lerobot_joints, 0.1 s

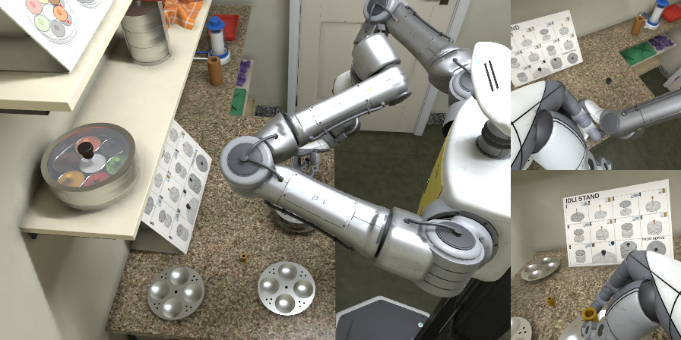R joints 78 65 -120 129 150 32 -9, 475 -145 1041, -9 70 -71, 99 13 0, 3, tips 16 37 134, 17 64 136, 7 48 68, -11 47 60. L joints 94 18 -52 132 82 -96 151, 342 -196 1393, -37 -51 -78, -88 -7 47, 13, tips 15 -30 134, 16 -71 136, 7 -47 80, -11 -44 71. Torso joints 939. Base. Camera 221 687 2141, 28 -57 -77, -92 -40 -4
{"right_j1.pos": 78.3, "right_j2.pos": 65.1, "right_j3.pos": -119.8, "right_j4.pos": 128.9, "right_j5.pos": 149.7, "right_j6.pos": 31.6, "right_j7.pos": -9.2, "right_grip.pos": 3, "right_thumb_x.pos": 16.3, "right_thumb_y.pos": 36.7, "right_thumb_z.pos": 133.9, "right_index_x.pos": 16.8, "right_index_y.pos": 64.4, "right_index_z.pos": 135.5, "right_middle_x.pos": 6.9, "right_middle_y.pos": 48.4, "right_middle_z.pos": 68.1, "right_ring_x.pos": -10.7, "right_ring_y.pos": 46.6, "right_ring_z.pos": 60.4, "left_j1.pos": 94.2, "left_j2.pos": 18.1, "left_j3.pos": -51.8, "left_j4.pos": 132.2, "left_j5.pos": 82.3, "left_j6.pos": -96.2, "left_j7.pos": 151.3, "left_grip.pos": 12, "left_thumb_x.pos": 15.2, "left_thumb_y.pos": -30.1, "left_thumb_z.pos": 134.1, "left_index_x.pos": 16.0, "left_index_y.pos": -71.2, "left_index_z.pos": 135.7, "left_middle_x.pos": 7.1, "left_middle_y.pos": -47.1, "left_middle_z.pos": 80.3, "left_ring_x.pos": -10.7, "left_ring_y.pos": -43.7, "left_ring_z.pos": 71.2, "t1.pos": 938.8, "forward.pos": 0.0, "left.pos": 0.0, "turn_left.pos": 0.0}

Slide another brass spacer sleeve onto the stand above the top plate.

{"right_j1.pos": 77.6, "right_j2.pos": 65.1, "right_j3.pos": -119.6, "right_j4.pos": 128.5, "right_j5.pos": 149.0, "right_j6.pos": 31.5, "right_j7.pos": -9.0, "right_grip.pos": 0, "right_thumb_x.pos": 17.1, "right_thumb_y.pos": 49.7, "right_thumb_z.pos": 129.8, "right_index_x.pos": 18.9, "right_index_y.pos": 50.3, "right_index_z.pos": 130.4, "right_middle_x.pos": 6.9, "right_middle_y.pos": 48.5, "right_middle_z.pos": 68.0, "right_ring_x.pos": -10.6, "right_ring_y.pos": 46.6, "right_ring_z.pos": 60.4, "left_j1.pos": 94.2, "left_j2.pos": 18.1, "left_j3.pos": -51.8, "left_j4.pos": 132.2, "left_j5.pos": 82.3, "left_j6.pos": -96.2, "left_j7.pos": 151.3, "left_grip.pos": 13, "left_thumb_x.pos": 15.2, "left_thumb_y.pos": -30.2, "left_thumb_z.pos": 134.1, "left_index_x.pos": 15.8, "left_index_y.pos": -71.5, "left_index_z.pos": 135.4, "left_middle_x.pos": 7.0, "left_middle_y.pos": -47.1, "left_middle_z.pos": 80.4, "left_ring_x.pos": -10.8, "left_ring_y.pos": -43.9, "left_ring_z.pos": 71.4, "t1.pos": 938.8, "forward.pos": 0.0, "left.pos": 0.0, "turn_left.pos": 0.0}
